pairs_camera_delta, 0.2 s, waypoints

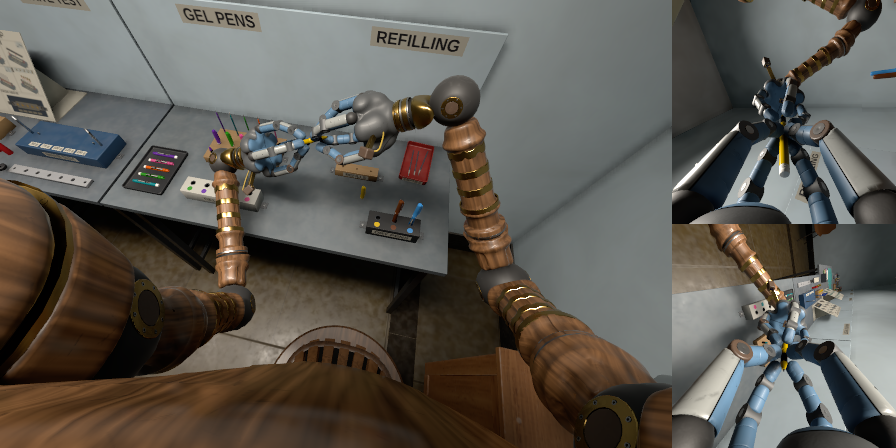R -32 -198 625, -84 5 53, -7 -100 -1, 17, tips 0 -18 178, 18 0 179, 0 18 179, -18 0 179. L -85 -196 657, 86 -5 -50, 25 90 35, 6, tips 0 12 179, 13 0 179, 0 -13 179, -13 0 179. Camera 772, 0 -48 -87

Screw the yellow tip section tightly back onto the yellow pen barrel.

R: position x=+0 y=+0 z=+0 rotation rx=+2.9 ry=+0.2 rz=-1.8 grip=-9 thumb thumb_x=+0 thumb_y=+4 thumb_z=+0 index index_x=-4 index_y=+0 index_z=+0 middle middle_x=+0 middle_y=-5 middle_z=+0 ring ring_x=+5 ring_y=+0 ring_z=-1 | L: position x=+1 y=+0 z=+0 rotation rx=-3.1 ry=+0.1 rz=+2.2 grip=-6 thumb thumb_x=-1 thumb_y=-7 thumb_z=-4 index index_x=-12 index_y=-1 index_z=-7 middle middle_x=+0 middle_y=+11 middle_z=-6 ring ring_x=+13 ring_y=+0 ring_z=-8
